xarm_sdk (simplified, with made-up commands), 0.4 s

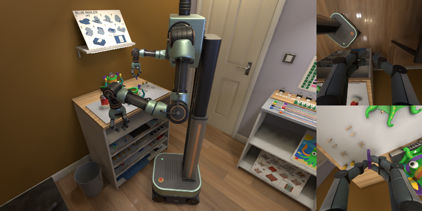R 436 -472 1022, 6 -11 -99, 90 43 1, 3, tips 0 -10 145, 12 10 146, -12 10 146. L 371 335 1044, -4 -2 -100, 74 67 -4, 13, tips 0 16 145, 12 -15 147, -12 -15 147. Base. Camera 126 990 1625, 5 -84 -54, -100 -7 1
right.set_servo_cartesian([436.3, -471.7, 1022.2, 179.5, 7.1, 115.2])
right.set_gripper_position(17)
right.move_thumb(0.0, -9.6, 144.8)
right.move_index(11.5, 10.0, 146.2)
right.move_middle(-11.5, 10.0, 146.2)
left.set_servo_cartesian([371.1, 334.9, 1044.4, -177.6, -0.3, 132.1])
left.set_gripper_position(91)
left.move_thumb(0.0, 15.9, 145.4)
left.move_index(11.5, -14.5, 146.7)
left.move_middle(-11.5, -14.7, 146.6)
base.move(0.0, 0.0, 0.0)

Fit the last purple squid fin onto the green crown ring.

right.set_servo_cartesian([474.7, -407.6, 1024.4, 179.7, 11.3, 153.3])
right.set_gripper_position(0)
right.move_thumb(0.0, 5.6, 137.0)
right.move_index(11.5, -2.3, 141.0)
right.move_middle(-11.5, -2.3, 141.0)
left.set_servo_cartesian([370.9, 335.1, 1044.4, -177.6, -0.4, 132.1])
left.set_gripper_position(89)
left.move_thumb(0.0, 15.6, 145.3)
left.move_index(11.5, -14.6, 146.7)
left.move_middle(-11.5, -14.0, 146.5)
base.move(0.0, 0.3, 0.0)
